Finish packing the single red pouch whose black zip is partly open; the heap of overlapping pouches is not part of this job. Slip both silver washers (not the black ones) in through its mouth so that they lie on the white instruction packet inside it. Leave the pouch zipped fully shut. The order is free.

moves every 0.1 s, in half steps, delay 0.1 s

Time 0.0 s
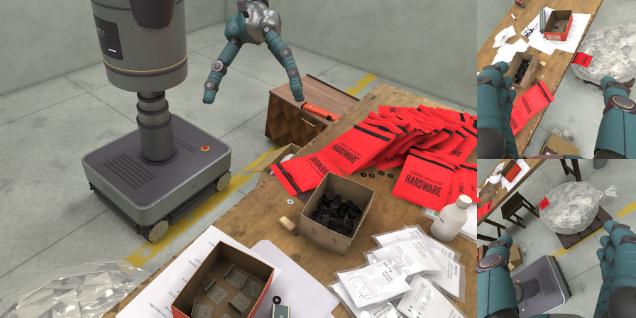C541 R294622465555563445417542464202t500381732i537616735m500616735r463616735e266481581 L517612441502566425405525519202t500620732i537383734m500383734r463383734e504444503

R501496503 L501496503
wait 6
Li500497499r500497499
Li500483493r500483493
Li500472487r500472487
Li500463478r500463478
Li500474482r500474482
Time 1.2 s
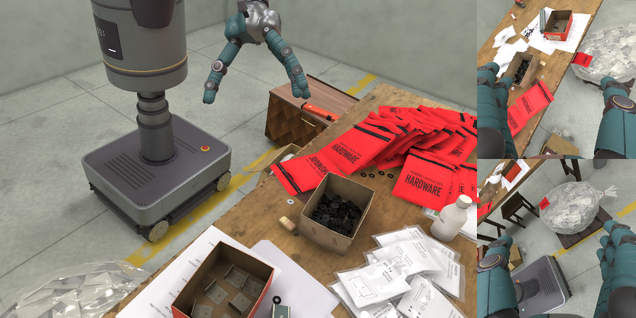C541 R294622465555563445417542464202t500381732i537616735m500616735r463616735e266481581 L517612441502566425405525519202t500620732i537361725m500383734r463361725e504444503

Li500481485r500481485
hold
Li500495496r500495496
hold
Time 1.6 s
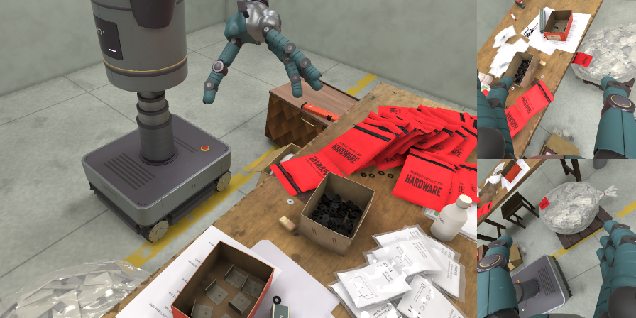C541 R294622465555563445417542464202t500381732i537616735m500616735r463616735e266481581 L517612441502566425405525519202t500620732i537336707m500383734r463336707e504444503

Ri500504499r500504499
Ri500517493r500517493
Ri500527487r500527487
Ri500531483r500531483
Ri500522486r500522486
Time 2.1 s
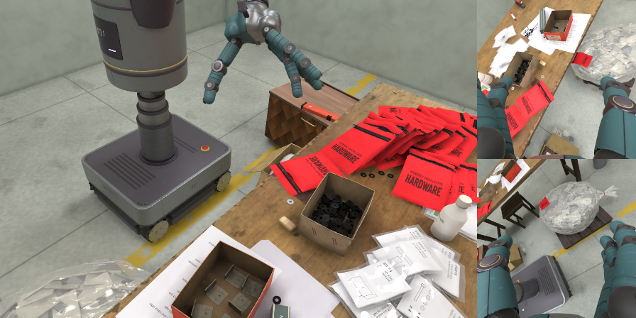C541 R294622465555563445417542464202t500381732i537633728m500616735r463633728e266481581 L517612441502566425405525519202t500619732i537336706m500383734r463336706e504444503

Ri500520485r500520485
Ri500513489r500513489
hold
Rt500501500i500503497r500503497 Lm500501500
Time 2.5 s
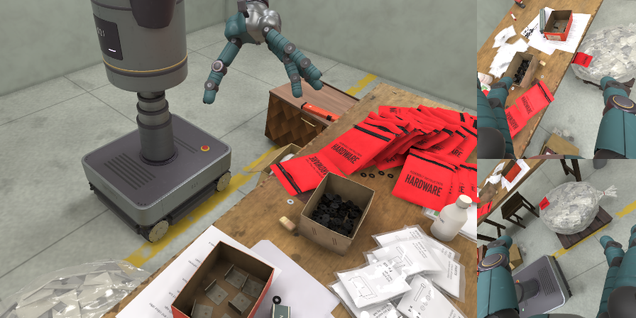C541 R294622465555563445417542464202t500380732i537661709m500616735r463661709e266481581 L517612441502566425405525519202t500619732i537336706m500383734r463336706e504444503

R512500502t500506500m500494500 L504498502502502496500t500494500m500506500
R535504503502502496500t500511500m500489500 L513500498506508492500t500488500m500512500
R562508503504504493500t500511500m500489500 L523500494511512488500t500489500m500512500
R582512503504504493500t500509499m500489499 L533502493517516482500t500491500m500511500
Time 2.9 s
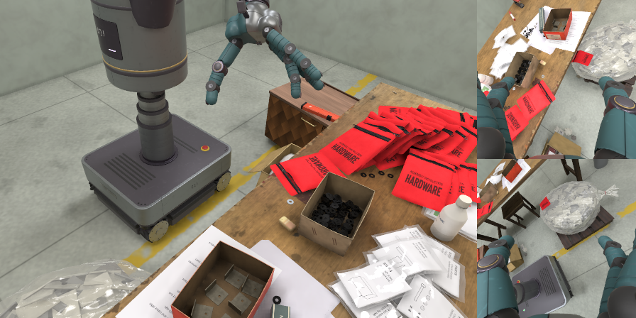C541 R297622465556562445417543465194t500387732i537664707m500610735r463664707e266481580 L518613440502568427406527522194t500613732i537336706m500391735r463336706e503443503

R597514502505504491500t500507499m500489499 L539502491518518478500t500493500m500511500
R601514502504506488500t500506500m500489500 L540502489519520476500t500494500m500511500
R601514502504506488500t500507500m500488500 L540502489519520476500t500494499m500511499
R600516504506504489500t500507500m500487500 L539502491519520476500t500493499m500511500
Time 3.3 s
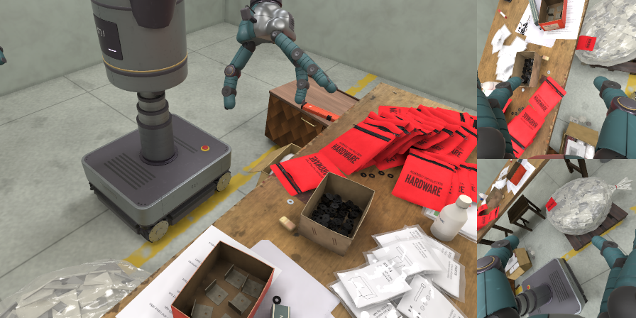C541 R318626465558561445419550470169t500397732i537664707m500595734r463664707e265484579 L526614438503576435416537540169t500603733i537336706m500406735r463336706e499440505

R602514505506504489500t500508500m500488500 L539502491520518475500t500492499m500512500
R603514503504504488500t500508500m500488500 L538502489519518474500t500491500m500513500
R603514503504504488500t500509499m500487500 L538502489518518475500t500491500m500512500
R603516503504504488500t500509499m500488500 L538504489519518476500t500491500m500512500
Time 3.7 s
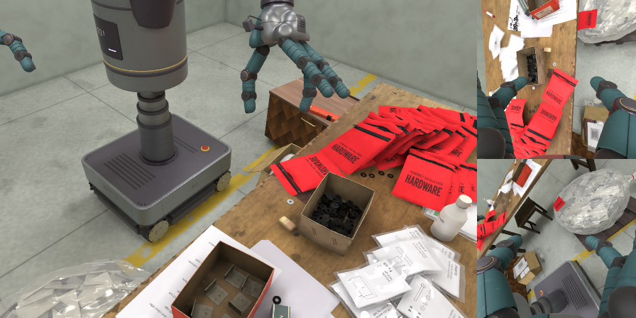C541 R340630465560559446422557475145t500406732i537664707m500580734r463664707e262492577 L535617435508584446431543558145t500594732i537336706m500421734r463336706e497439504

R603514503504504488500t500509500m500488500 L538504489519518476500t500491500m500512500
R600516504504506488500t500510500m500488500 L538504489518520475500t500490500m500512500
R598516503504506488500t500511500m500488500 L538504493518518475500t500490500m500512500
R596512504504504488500t500511500m500488500 L533504493517518477500t500489500m500512500
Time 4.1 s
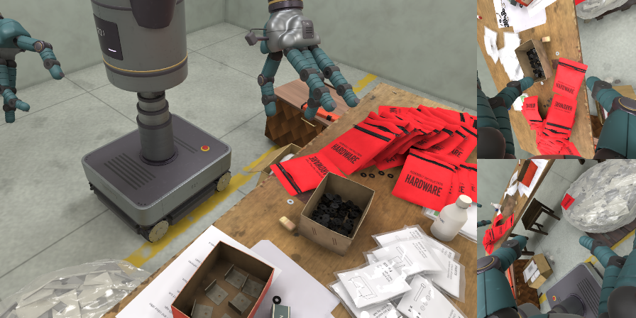C541 R363635465562557446425564481119t500417732i537664707m500564734r463664707e256513578 L544619433515589457450544574120t500583732i537336706m500435734r463336706e496440501

R594512503502504488500t500511500m500488500e492654516 L532504495517518477500t500489500m500512500
R595512501501506489500t500510500m500488500e503658511 L534508496516520479500t500490500m500512493
R590512501501506489500t500511500m500488500e514652508 L527508496514520482500t500490500m500512486
R580510502503506490500t500512500m500488500 L525504500510520490500t500488500m500511480
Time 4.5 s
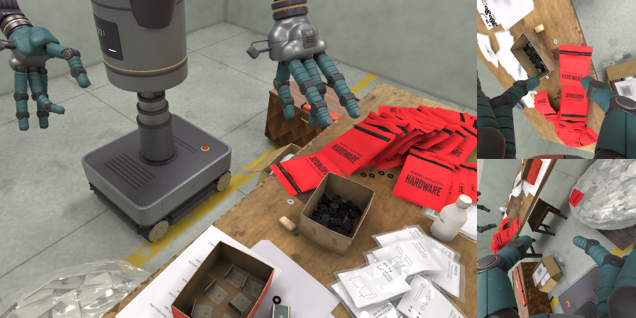C541 R385638465564554446430570486092t500429732i537664707m500549734r463664707e254545581 L551622431523591466469540586092t500571732i537336706m500451733r463336706e493443494

R571510504503504490500t500512500m500488500 L515504501507520495500t500488500m500511484e521510502
R564508503500504491500t500512500m500488500 L516502504506520497500t500488500m500510491e526510507
R554508501501504494500t500512500m500489500 L508502502505518498500t500488495m500509496e525508509
R546506502501502494500t500512500m500495500 L511498501504514497500t500488489m500506499
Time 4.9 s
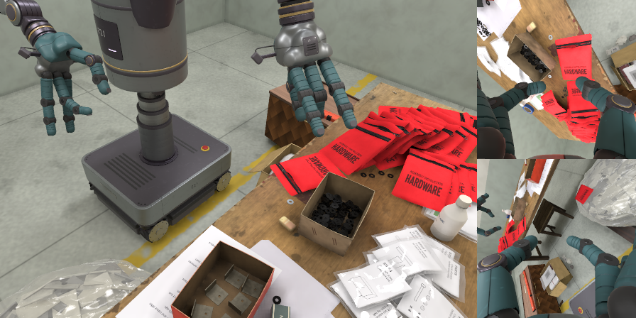C541 R401641465566552445433574490063t500443732i537664707m500534735r463664707e259569581 L555624431523592469486535593063t500558732i537336706m500466712r463336706e497445494

R544504503501502494500t500512500m500496500 L511498501504514497500t500489484
R544506503501502494500t500512500 L508500502505514498500t500488481e496510482
R560508503503504495500t500512500 L510504503507520499500t500489486e490514472
R583512501504504493500t500512500 L517508507509526496500t500492493e489520465
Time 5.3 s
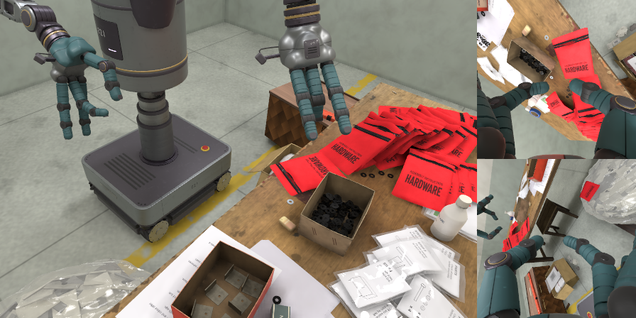C541 R411643465567550445437577493042t500457732i537664707m500528735r463664707e265582579 L557625431521593470498531595041t500541715i537336706m500472711r463336706e498446493

R601514502505506491500t500502499i500499501m500495498r500499501e566584465 L518512505511532497500t500494498e494524465
R604516501506506489500t500508497i500493506m500484495r500493506e563558450 L520512506512532495500t500495500
R603516503504506488500t500504500i500501500m500501500r500501500e562544443 L520512506512532495500t500504503i500503503m500506497r500503503
R601516502504506488500t500506499i500499501m500495499r500499501e563538441 L516512504512534495500t500498501i500501500m500501500r500501500
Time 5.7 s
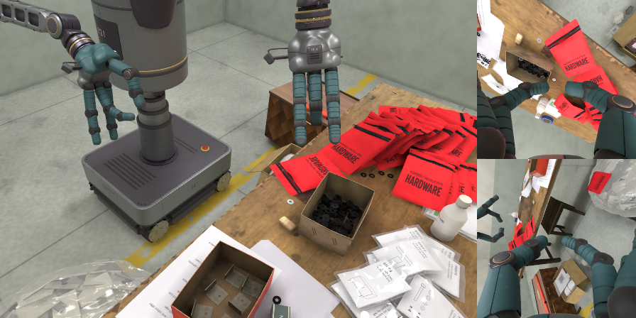C541 R432647465568548445441581498027t500466731i537662708m500521732r463662708e277598572 L561628432517595473521523595032t500532707i537336706m500472711r463336706e497450487

R602518500506506489500t500512497i500492507m500488495r500492507e567534438 L517512507512532495500m500499500
R601518497507506488500t500500501i500502498m500506502r500502498e572528437 L517512507512532495500i500498498m500497501r500498498
R602520496507506488500e569508421 L515512506512532495500
R600522495504506488500e570478399 L515512506512532495500
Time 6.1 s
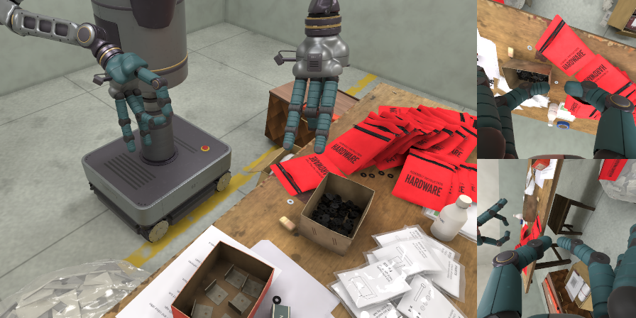C541 R454651464570545444449586504011t500475729i537658712m500514730r463658712e292605558 L564631433513597478546514588030t500531708i537342712m500473710r463342712e498455482

R600520492503506490500e576460388 L516512504510532494500
R596520490505506491500e584452389 L514514503509532496500
R594522489505504491500e593448393 L513516505511530497500
R590522485504504493500e598446401 L513516505511528497500
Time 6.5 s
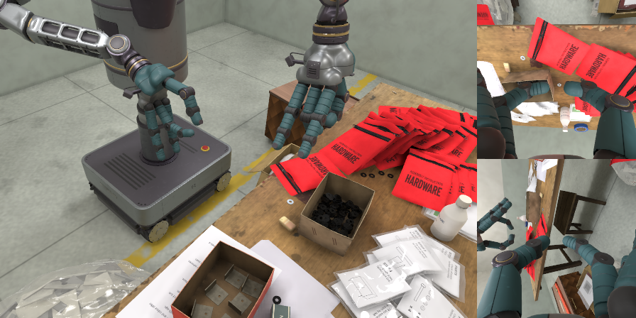C541 R476657461571541443456589510028t500470732i537664706m500527734r463664706e308599536 L568635433511598483568505573030t500530708i537338709m500473710r463338709e499459479

R586522483504504493500e605444409 L513526505509528500500
R586522480504504493500e613442415 L520546509508526511500
R586524476506504494500e619442425 L528564511506522519500
R585526473506504494500e628442435 L528572511505520521500
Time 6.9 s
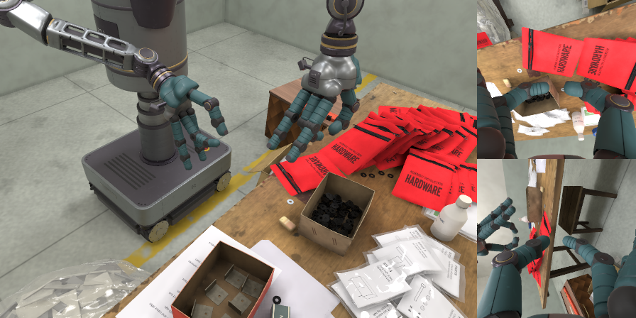C541 R496662457572538442463592514028t500470732i537664706m500527734r463664706e330589518 L571642434505599489583502556030t500530708i537338709m500473710r463338709e504468475

R583524472504506493500e634442445 L523568508504520518500
R579524472504506493500e637444455 L515552506502518513500
R575522474505504496500e639446465 L509534505500512509500e526564489
R563514479504504497500e620452478 L504516505500506504500e511542488
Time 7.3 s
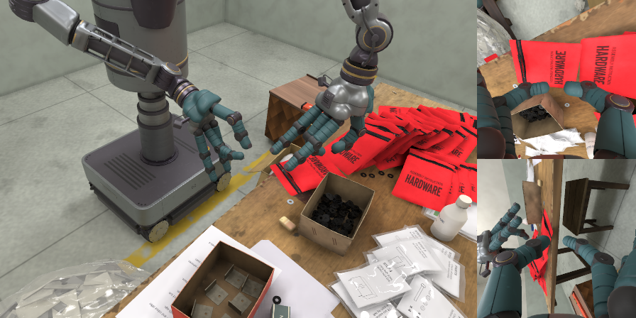C541 R515669451572535440471594519028t500470732i537664706m500527734r463664706e357580507 L576658436489599495590512543030t500530708i537338709m500473710r463338709e516487472

R547510484504504497500e598462487 Le505522491
R526502489e563470493
Re530482495
hold
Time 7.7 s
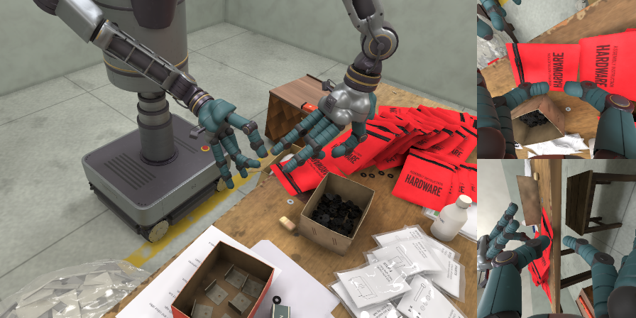C541 R526673447573533440475594522028t500470732i537664706m500527734r463664706e375574505 L576660436487599495590514540030t500530708i537338709m500473710r463338709e518491471

hold
hold
R501496503
hold
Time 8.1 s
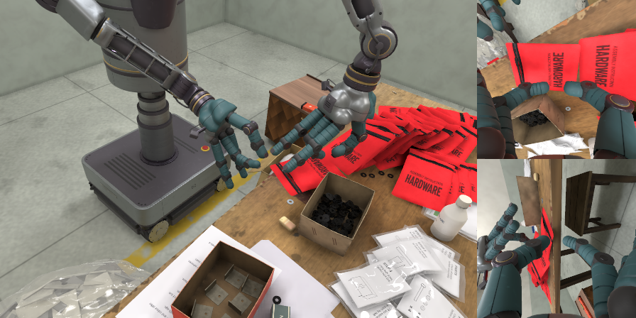C541 R526672447572534440474594522028t500470732i537664706m500527734r463664706e376572504 L576660436487599495590514540030t500530708i537338709m500473710r463338709e517491471

L499494502
hold
L500494504
hold
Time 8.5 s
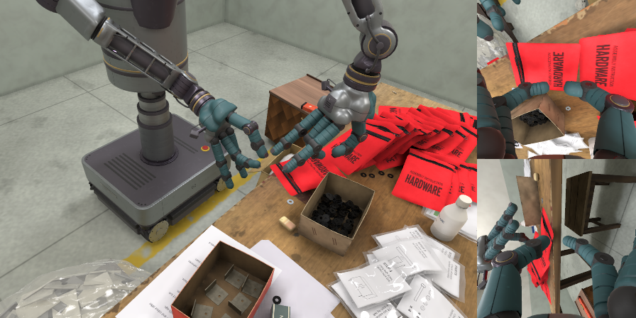C541 R526672447572534440474594522028t500470732i537664706m500527734r463664706e376572504 L576660436487599495590514540030t500530708i537338709m500473710r463338709e517491471

hold
R516502491e533496502 L499496502
R532506479e562492503
R536506476e565488505
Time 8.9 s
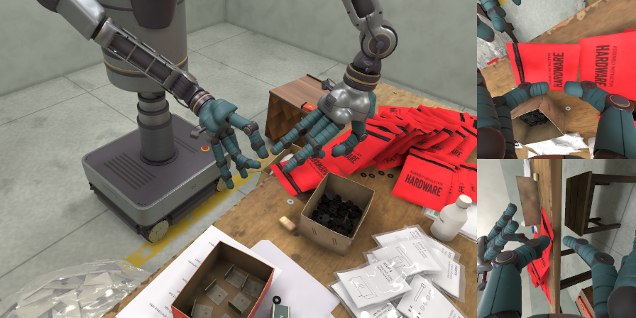C541 R527673446572534440474594522028t500470732i537664706m500527734r463664706e378572504 L576660436487599495590514540030t500530708i537338709m500473710r463338709e517491471

R529504479e561486505
R522502484e552486505
R516502488e545490506
R507500495e529492504
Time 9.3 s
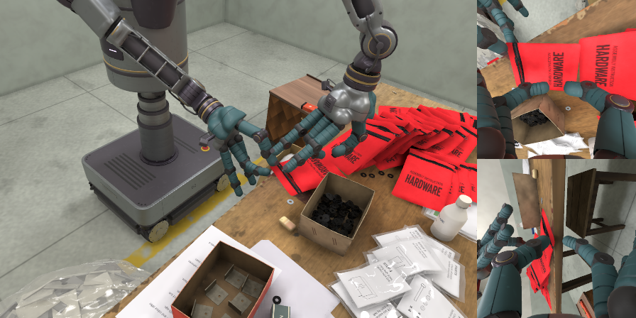C541 R534675441573534440474594522028t500470732i537664706m500527734r463664706e390569505 L576660436487599495590514540030t500530708i537338709m500473710r463338709e517491471

Re517498502
R501496503
hold
hold
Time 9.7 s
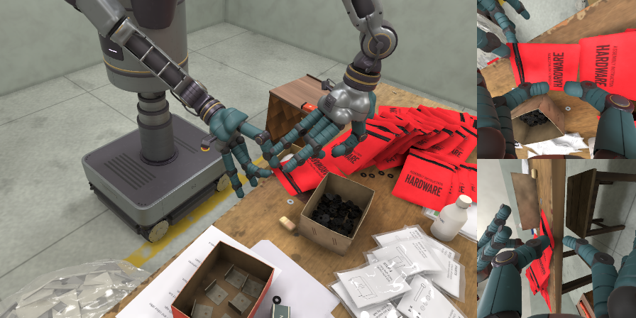C541 R536675440572534440474594522028t500470732i537664706m500527734r463664706e393568505 L576660436487599495590514540030t500530708i537338709m500473710r463338709e517491471

hold
R498494504
R498492504
hold
hold
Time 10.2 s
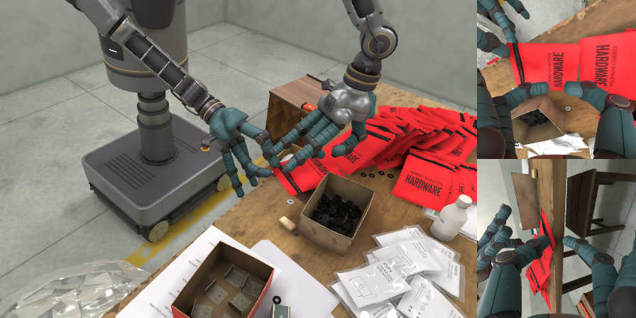C541 R535675440572534440474594522028t500470732i537664706m500527734r463664706e393567505 L576660436487599495590514540030t500530708i537338709m500473710r463338709e517491471

hold
R500496504t500504500m500495500
hold
Rt500504500m500495500
Rt500504500m500495500
